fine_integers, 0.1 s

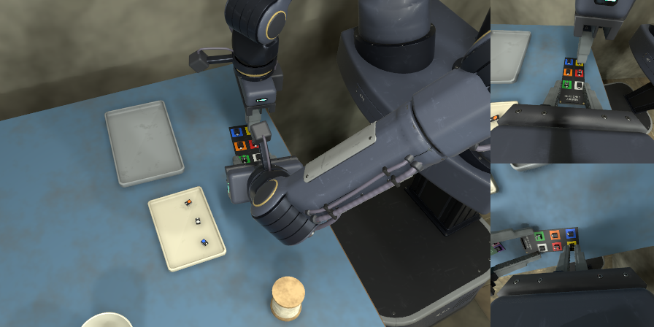R 425 -78 827, 0 0 -100, -28 -96 0, 9. L 464 -6 816, -23 -79 -57, -96 28 0, 42. Camera 736 463 1511, -30 -53 -79, -88 47 1
42481,-7784,82734,31090,-4451,-21,890,46376,-561,81600,13640,-18190,7140,4164

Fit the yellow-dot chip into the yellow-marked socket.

42623,-7819,82484,31098,-4453,21,0,46249,-435,80559,13794,-18351,6965,4164
